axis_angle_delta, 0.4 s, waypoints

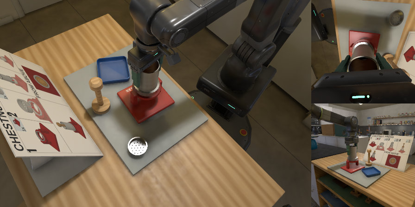R 473 -182 147, -1 0 -100, 100 -8 -1, 78. Camera 823 82 700, -44 -28 -85, -63 78 7

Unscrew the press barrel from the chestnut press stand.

position: 0.1 -0.1 0.0; rotation: 0.00 -0.01 -1.00 41.3
